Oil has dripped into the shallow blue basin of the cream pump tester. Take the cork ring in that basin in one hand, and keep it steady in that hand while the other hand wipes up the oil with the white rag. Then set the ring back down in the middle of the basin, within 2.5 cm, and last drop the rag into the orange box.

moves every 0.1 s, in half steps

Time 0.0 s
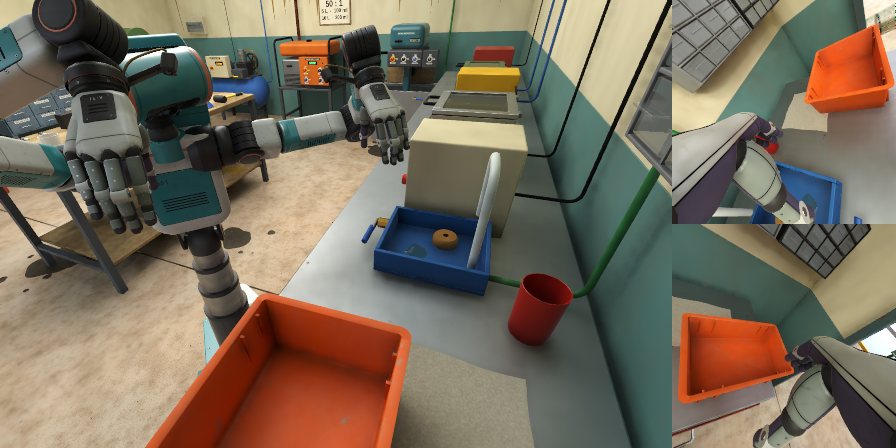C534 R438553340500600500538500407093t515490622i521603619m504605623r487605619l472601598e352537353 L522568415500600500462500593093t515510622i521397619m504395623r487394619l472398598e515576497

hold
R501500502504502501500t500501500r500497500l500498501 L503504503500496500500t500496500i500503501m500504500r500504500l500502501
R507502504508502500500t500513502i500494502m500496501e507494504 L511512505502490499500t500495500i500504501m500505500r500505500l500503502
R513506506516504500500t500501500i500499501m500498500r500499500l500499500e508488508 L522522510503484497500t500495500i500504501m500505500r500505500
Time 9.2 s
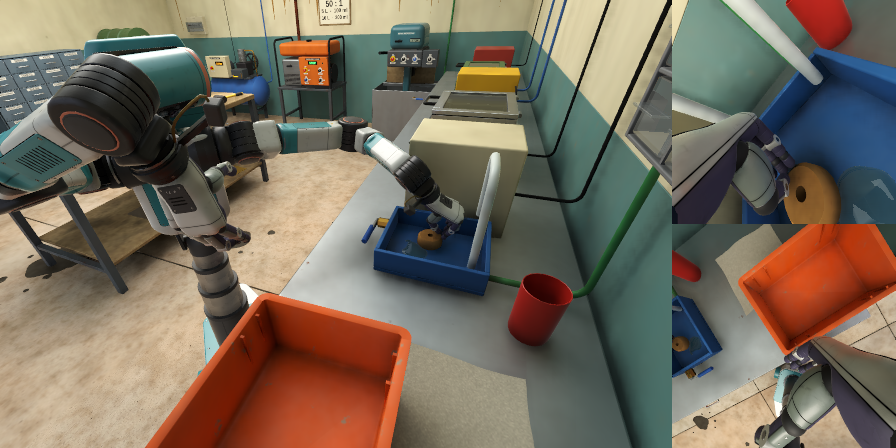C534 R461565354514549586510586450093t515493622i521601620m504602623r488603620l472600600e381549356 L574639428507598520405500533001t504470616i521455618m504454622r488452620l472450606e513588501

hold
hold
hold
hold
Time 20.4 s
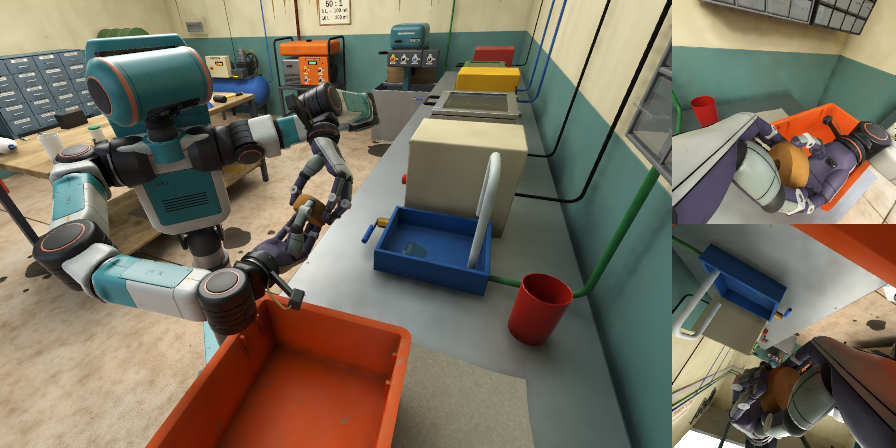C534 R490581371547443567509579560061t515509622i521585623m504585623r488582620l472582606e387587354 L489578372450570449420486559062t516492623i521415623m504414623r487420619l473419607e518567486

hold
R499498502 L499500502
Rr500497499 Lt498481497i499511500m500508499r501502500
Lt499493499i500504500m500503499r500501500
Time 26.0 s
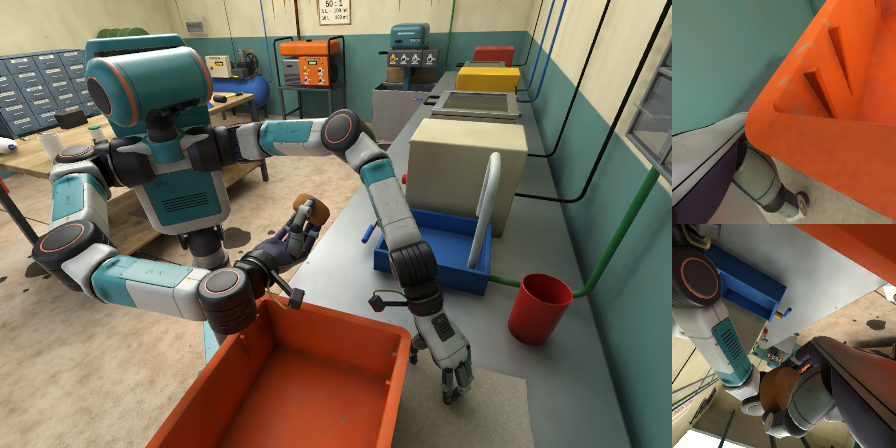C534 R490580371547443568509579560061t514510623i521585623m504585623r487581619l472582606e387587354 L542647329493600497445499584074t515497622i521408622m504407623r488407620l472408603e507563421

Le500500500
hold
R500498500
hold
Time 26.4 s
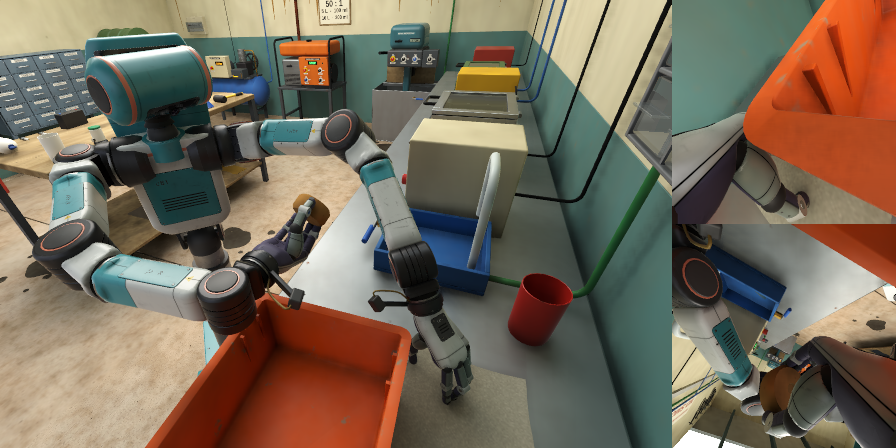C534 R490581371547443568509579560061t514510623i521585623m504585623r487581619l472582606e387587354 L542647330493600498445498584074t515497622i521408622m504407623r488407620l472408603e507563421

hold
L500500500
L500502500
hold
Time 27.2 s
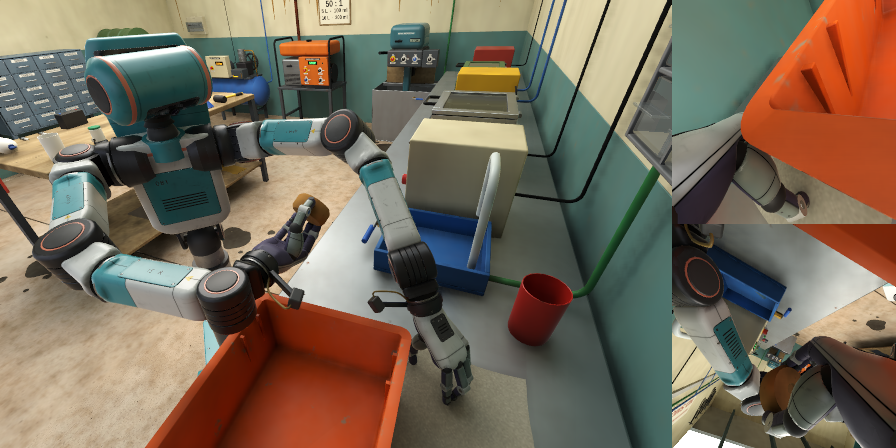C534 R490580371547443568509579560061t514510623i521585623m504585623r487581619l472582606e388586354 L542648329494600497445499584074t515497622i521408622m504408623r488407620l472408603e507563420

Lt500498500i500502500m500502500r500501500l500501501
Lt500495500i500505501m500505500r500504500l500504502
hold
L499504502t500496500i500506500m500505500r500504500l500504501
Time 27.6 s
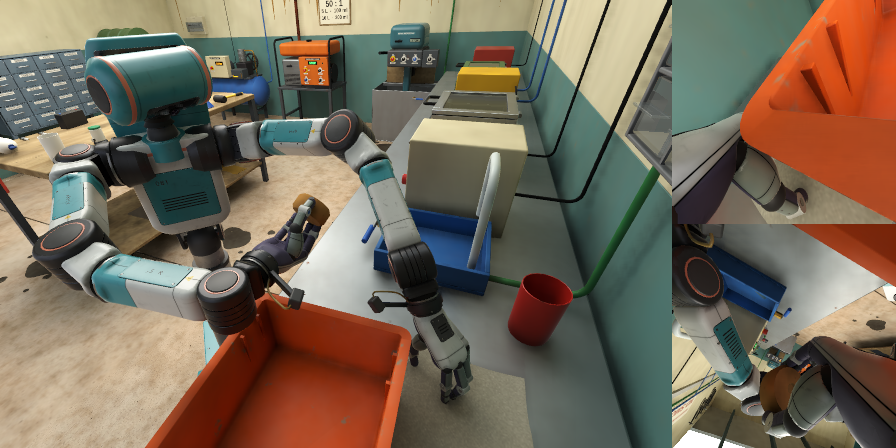C534 R490580371547443568509579560061t514510623i521585623m504585623r487581619l472582606e388587354 L542648329494600497445499584066t516493622i521413623m504410623r488411620l472412605e507563420

Lm500505500r500504500l500504501
Lt499498500i500503500m500505500r500504500
Lt499498500i500505500m500505500r500504500l500499500
L498506501t500497500i500507500m500505500r500504500l500499500
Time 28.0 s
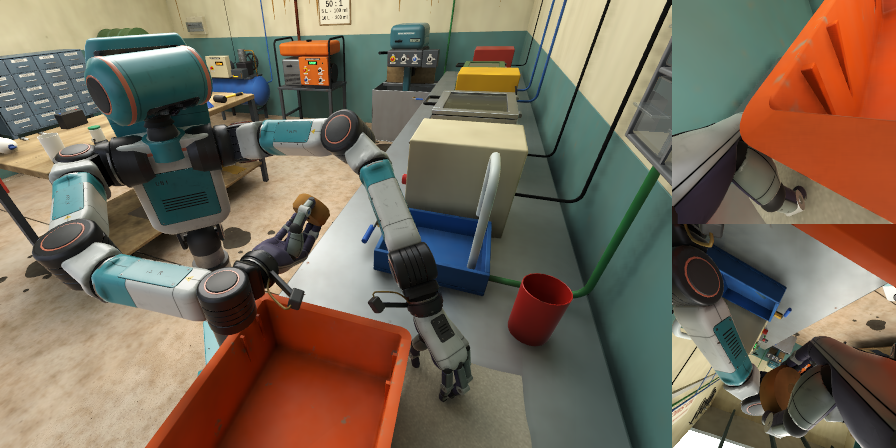C534 R490580371547443568509579560061t514510623i521585623m504585623r487581619l472582606e388586354 L542648329494600497445499584059t515490622i521419623m504414622r488415620l472414605e507563420

Lt500497500i500505500m500505501r500504500l500500501
L499504504t500496500i500505500m500505501r500505500l500503501
Lt500496500i500505500m500504501r500505500l500504501
R501500498 Li500505500m500505500r500505500l500505501
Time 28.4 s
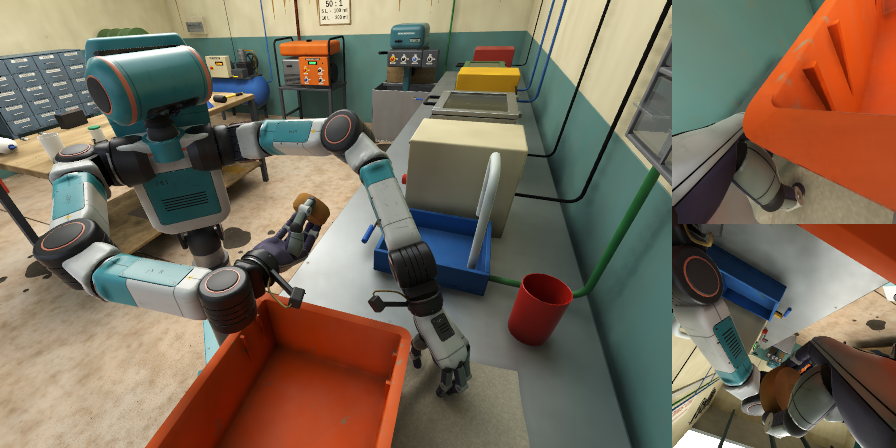C534 R490580371547443568509579560061t514510623i521585623m504585623r487581619l472582606e388587354 L542647329494600497445499584049t515486622i521426623m504419623r488421620l472417606e507563421

L498506501t500497500i500505500m500505500r500505500
Lt500497500i500505500m500505500r500505500
R500500500 Lt500497500i500505500m500505500r500505500
L499504504t500496500i500505500m500505500r500506500l500504501
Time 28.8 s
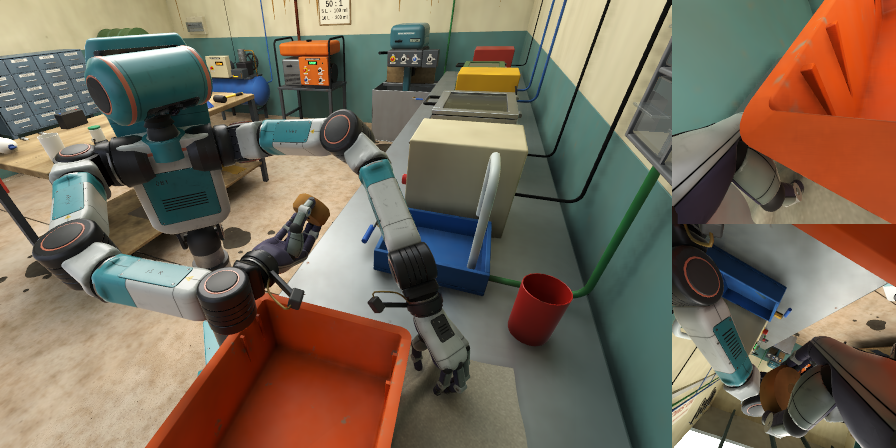C534 R490581371547443567509579560061t514510623i521585623m504585623r487581619l472582606e388587354 L542648329494600497445499584040t515483622i521432623m504424623r488427620l472420606e507563420

Lt500496500i500505500m500504500r500506500l500507501
L499504504t500495500i500505500m500504501r500506500l500510501
Lt500495500i500505500m500504501r500506500l500509501
Lt500495500i500505499m500504500r500506500l500507500
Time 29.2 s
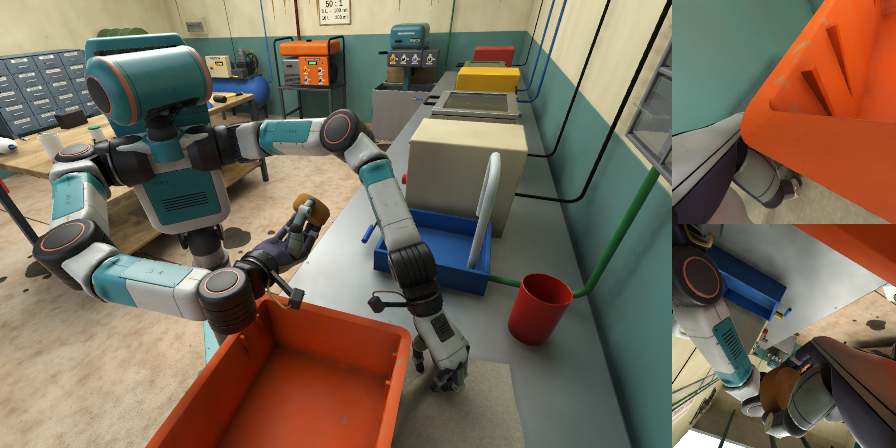C534 R490581371547443568509579560061t514510623i521585623m504585623r487581619l472582606e388587354 L542647329494600497445499584029t515478622i521438623m504429623r488435620l472430608e507562420

Lt500495500i500505499m500505500r500506500l501505500
Lt500495500m500505500r500506500l501501500
Rt501524495i498489500r501498501 Lt500494500i500501500m500504500r500506500l500503500
Lt499494499m500504500r500506500l500506500
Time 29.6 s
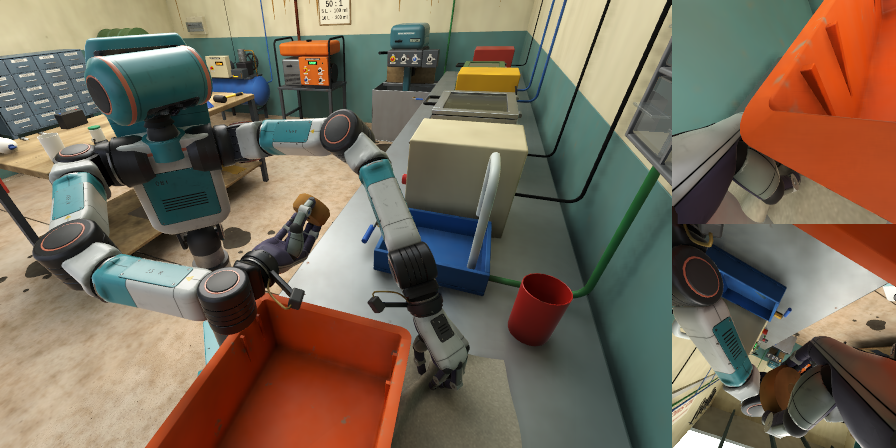C534 R490581371547443568509579560061t514510623i521585623m504585623r487581620l472582606e388587354 L542648329494600497445499584019t516472622i521441622m504435622r488442620l472434608e507562420

Lt499494500i500501500m500504501r500506500l500508500
Lt500494500i500504499r500506500l500507500
Lt500495500m500504501r500506500l500507499
Lt500494500i500504499m500504500r500506500l500506499
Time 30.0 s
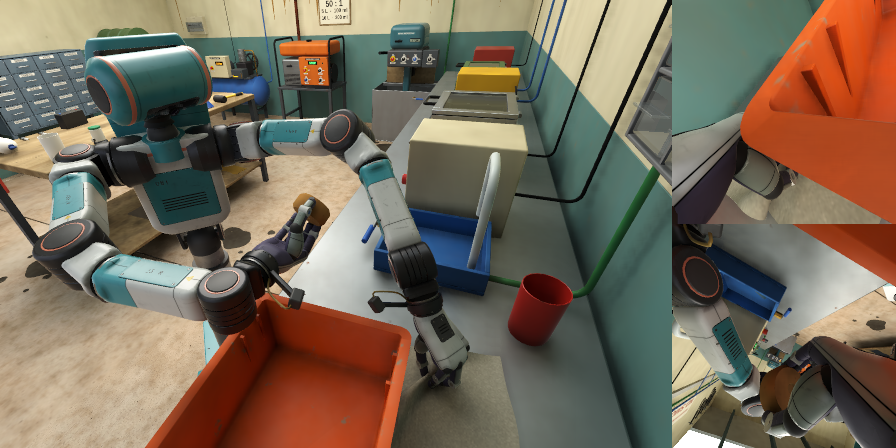C534 R490581371547443568509579560061t515510623i520585623m504585623r487581620l472582606e388587354 L542647329494600497445499584008t515466622i521445621m504441623r488450620l472444607e507562420

Lt500494500i500503499m500505500
Lt500494500i500503499m500504500
R499498502 L499502504t500494500i500503499m500504501l500502500
Lt500494500i500501500m500504501l500504499
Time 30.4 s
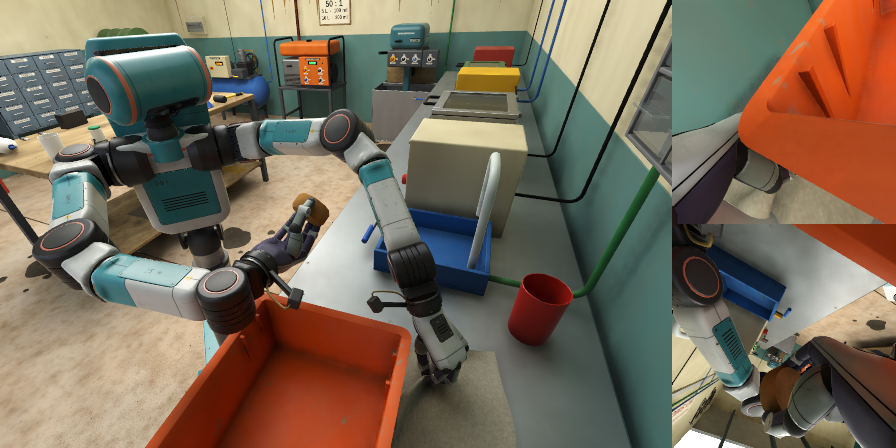C534 R489581371547443567509579560061t515510623i520585623m504585623r487581620l472582606e387587354 L541647329494600497445499584000t515460623i521446621m505446623r488453620l472447607e507562420

Lt500493499m499504500
L503504503t500493499i500503499m499505500
Lt500498499i500505499m500505500
hold
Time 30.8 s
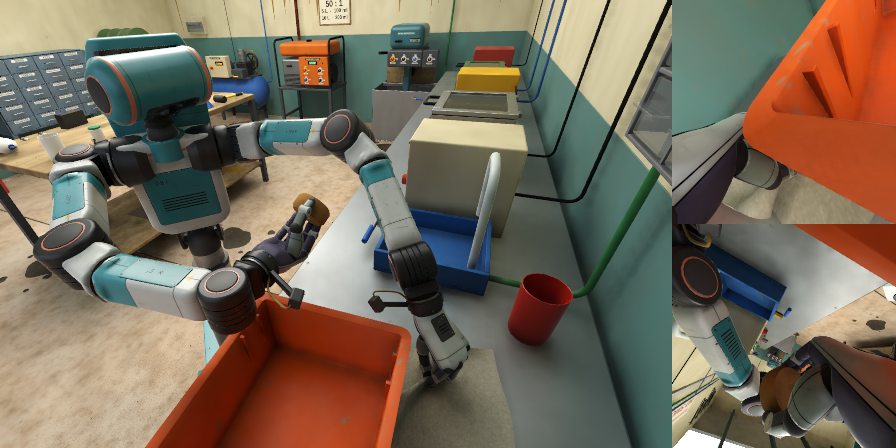C534 R490580371547443568509579560061t515510623i520585623m504585623r487581620l472582606e388587354 L542647329494600497445499584000t515460624i522446621m504450624r488453620l472451606e507563420

Lm500502499
L498506501t500495498i499501500m500502499
Lt502477490i499509497m501507497
Lt505462478i498518492m502512494
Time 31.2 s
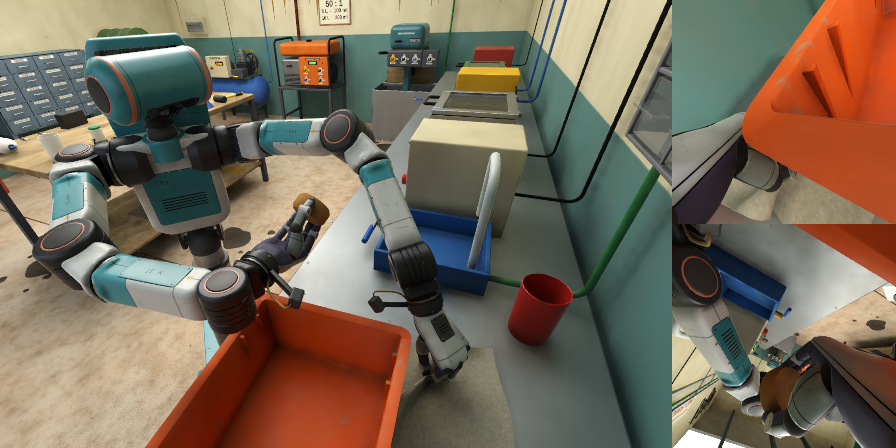C534 R490580371547443568509579560061t515510623i520585623m504585623r487581620l472582606e388587354 L542647329494600497445499584000t515460623i522447620m504452624r488453620l472451606e507563420

Lt508452465i498525487m502515491
Li497525487m502515491
hold
hold
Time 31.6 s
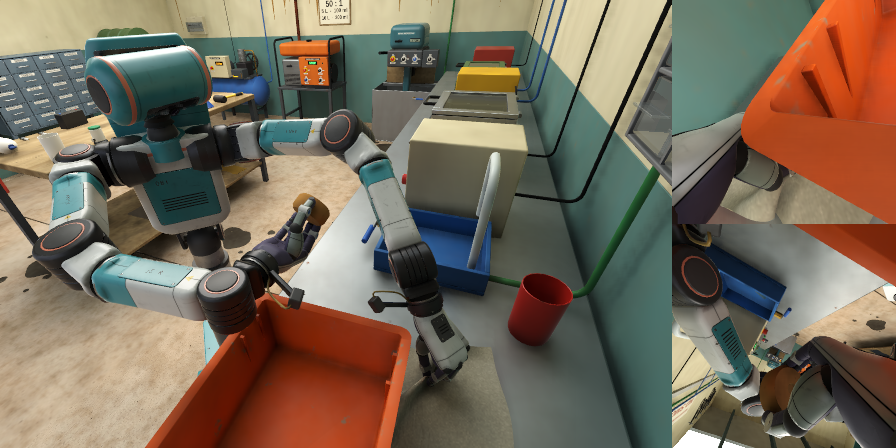C534 R490580371547443568509579560061t515510623i520585623m504585623r487581620l472582606e388587354 L542647329494600497445499584000t516459623i522447621m504453623r488453620l472451606e507563420

hold
Li497526486
Lt508453465
hold
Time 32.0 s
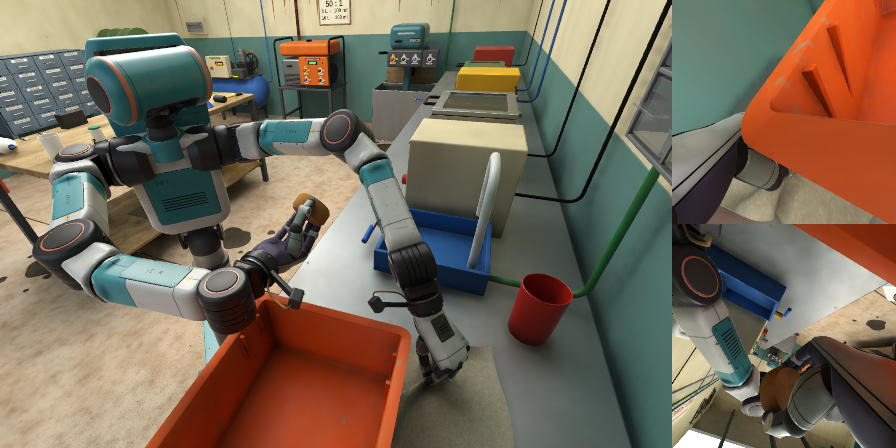C534 R490580371547443568509579560061t515510623i520585623m504585623r487581620l472582606e388587354 L542647329494600497445499584000t516459623i522447621m504453623r488453620l472451606e507563420

hold
hold
hold
hold
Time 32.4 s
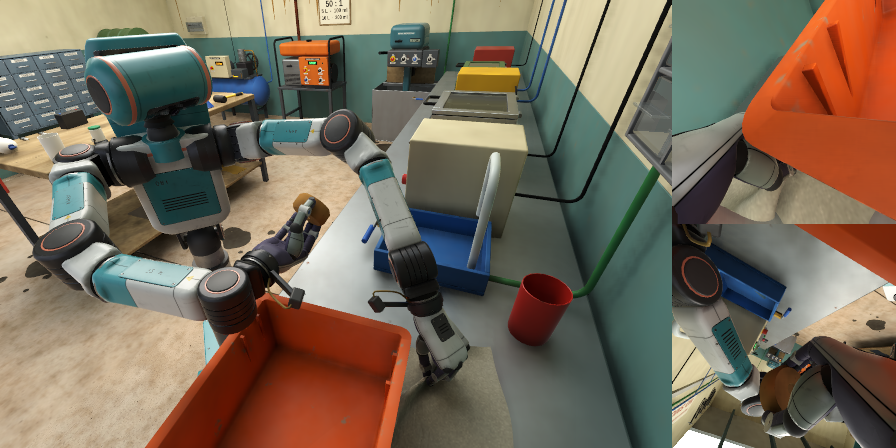C534 R490580372547443568509579560061t515510623i520585623m504585623r487581620l472582606e388587354 L542647330494600497445499584000t516459623i522447621m504453623r488453620l472451606e507563420

hold
Rt499523495i500489500r501497500 L498504499
L500498500
L501488502
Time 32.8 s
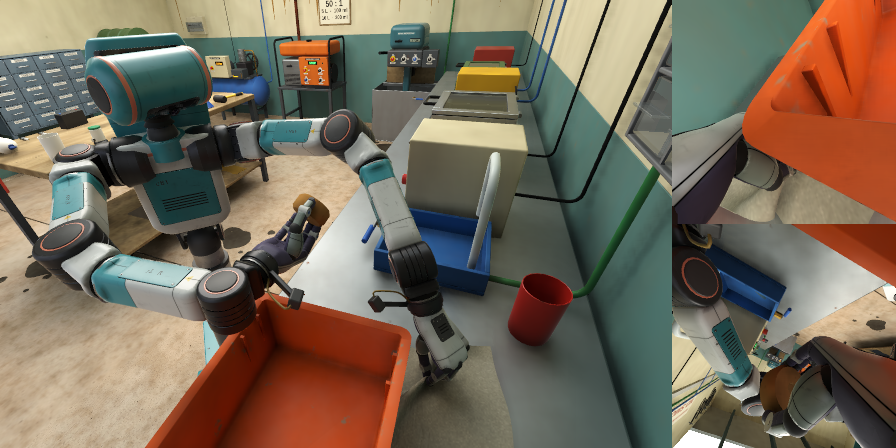C534 R490581371547443567509579560061t515510622i521585623m504586623r488581620l472582606e387587354 L542647329493600498445498584000t516459623i522447621m504453623r488453620l472451606e507563420

Rr500498499 L502472509
L502446515
L504424518
L506412522
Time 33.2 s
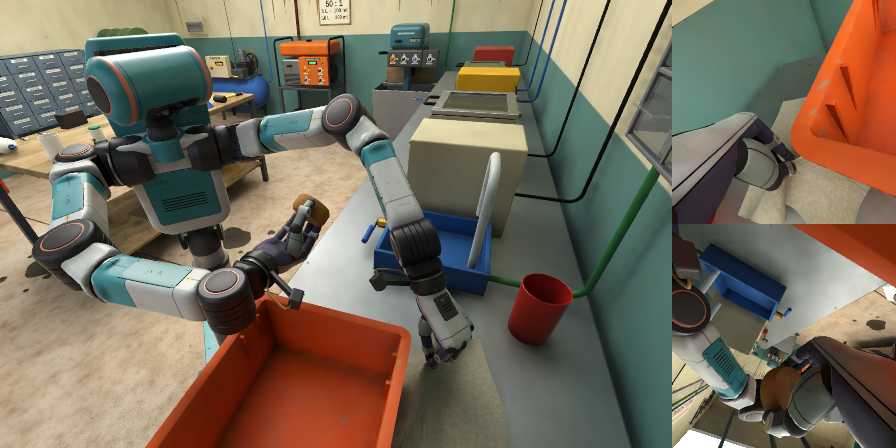C534 R490580371547443568509579560060t514510622i521585623m504586623r487582620l472582606e387587354 L542634332493600497445499584000t516459623i522447621m504453623r488453620l472451606e508556425

L506406524
L504404522
L505406520
L504406522
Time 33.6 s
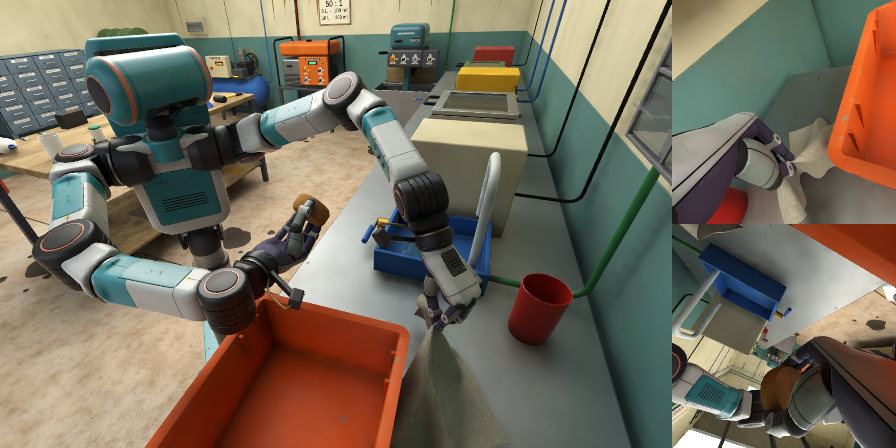C534 R490581371547443568509579560060t514510622i521586623m504586623r487582620l472582606e387587354 L544614337494600497445499584000t516459623i522447621m504453623r488453620l472451606e509547434

L504404522
L504404522
L504408522
L504408524500498500500
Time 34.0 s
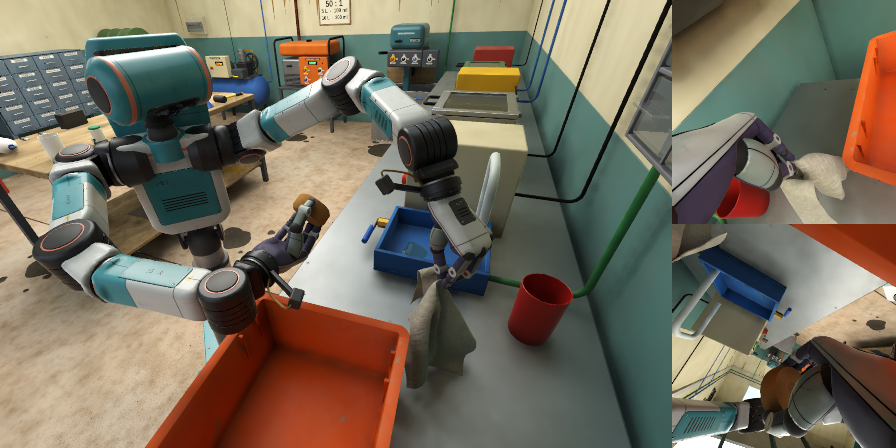C534 R490581371547443568509579560060t514511622i521586623m504586623r487582620l472582606e387587354 L545593342494600497445499584000t516459623i522447621m504453623r488453620l472451606e509540441

L503408528500496500500
L500410539500492500500
L497416549500486500500
L493428562501478498500e481454553
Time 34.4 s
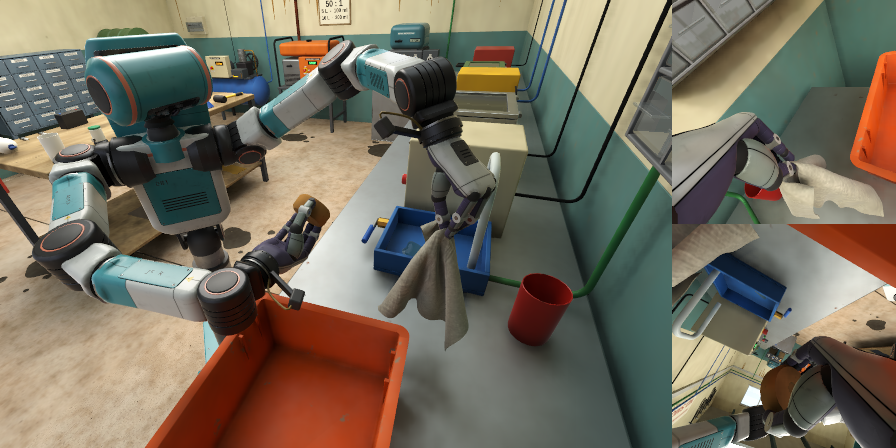C534 R490581371547443567509579560060t514511622i521586623m504586623r487582619l472582606e388587354 L545574351494600496438499579000t516459623i522447621m504453623r488453620l472451606e507533449

R499498502t501522495r501497500 L488444575502470499500
L483460585502466499500
L487476588501466498500
R502500501 L493486594501468498500
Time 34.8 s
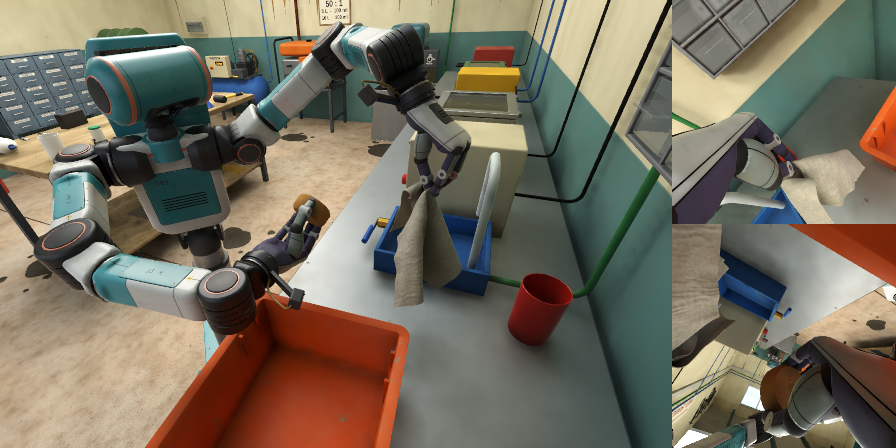C534 R490581371547443568509579560060t515511622i521586623m504586623r488582620l472582606e388587354 L542567369497600495421500561000t515459623i522447621m504453623r488453620l472451606e503524465

L496490600502472501500
L499492603502478501500e491504587
L505494605502486501500
L509496606502492501500
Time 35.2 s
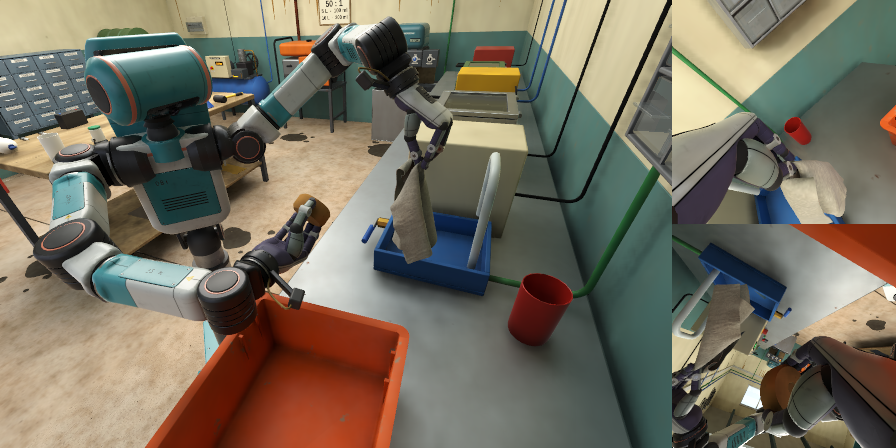C534 R490580371547443568509579560060t515511622i521586623m504586623r488582620l472582606e388586354 L543565392497600495413500549000t515459623i522447621m504453623r488453620l472451606e501526484

L512500603502494501500
L512504601
L514512601e490550582
L514534593e483546576
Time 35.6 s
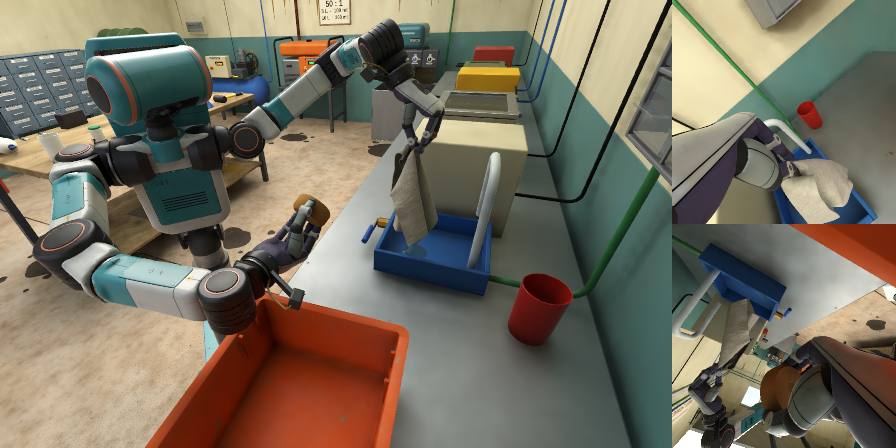C534 R490580371547443568509579560060t515511622i521586623m504586623r488582620l472582606e388587354 L546567414497600494412500547000t515459623i522447621m504453623r488453620l472451606e501537504

Rt499522495m501489498 L511556582e477540568
L509576560
L506590539
L503598519
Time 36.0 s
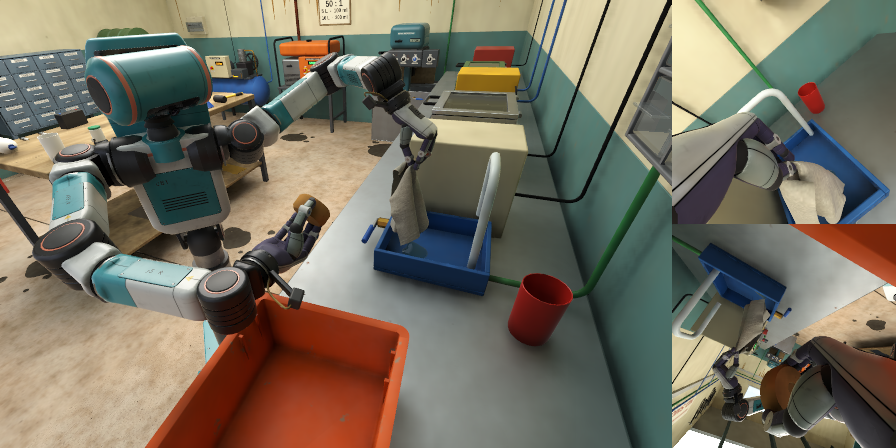C534 R490580371547443568509579560060t515511622i521586623m504587623r488582620l472582606e387587354 L547582425497600495412500547000t515459623i522447621m504453623r488453620l472451606e496544516

L500602508
L499602502
L500600500
L500602500
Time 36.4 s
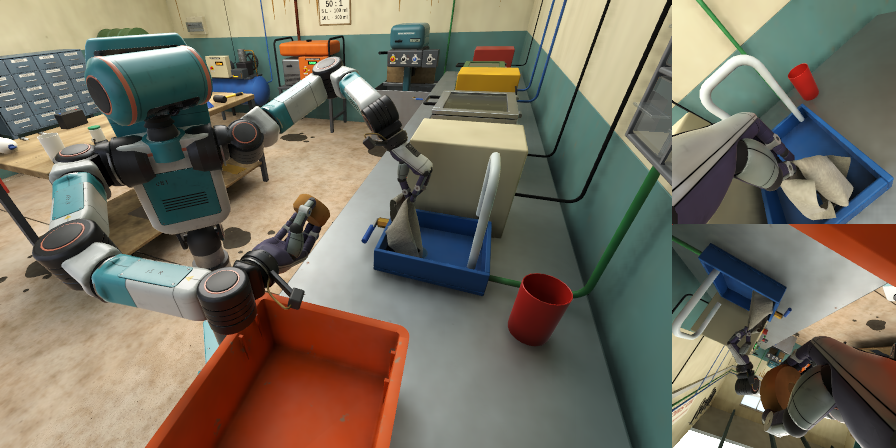C534 R490580371547443568509579560060t515511622i521586623m504587623r488582620l472582606e387587354 L548608426497600496412500547000t515459623i522447621m504453623r488453620l472451606e497547517

L502602499
L508602494
L513600489
L516592488
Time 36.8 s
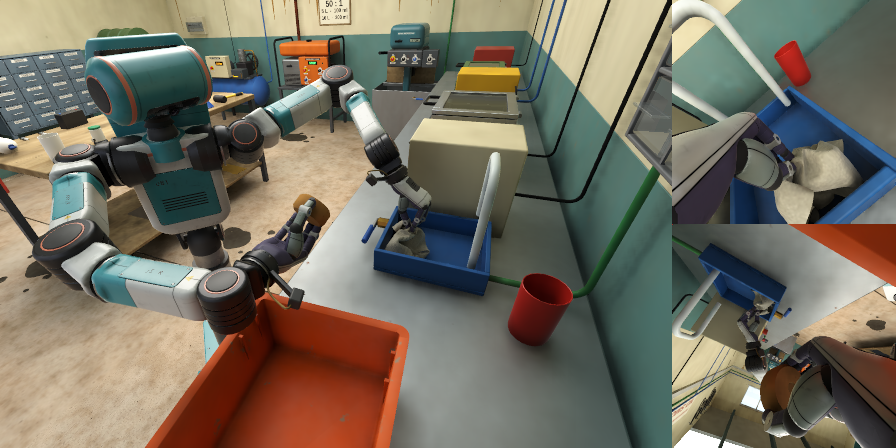C534 R490581371547443568509579560060t515511622i521586623m504587623r488582620l472582606e387587354 L550631424497600496412499547000t515459623i522447621m504453623r488453620l472451606e503553513

L515582490
L510562494
L502542499
L499520502
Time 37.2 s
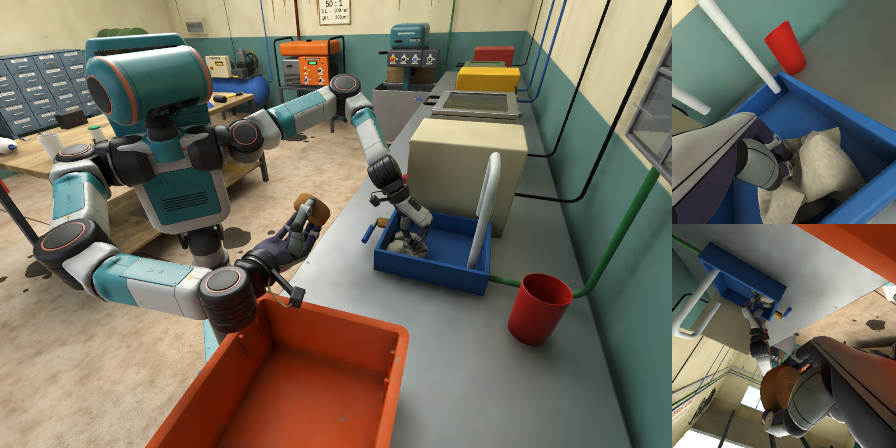C534 R490580372547443568509579560060t515511622i521586623m504587623r488582620l472582606e388587354 L552643424497600495412500547000t515459623i522447621m504453623r488453620l472451606e507559509

R500500500
R501500498
hold
R498498499 L499502502
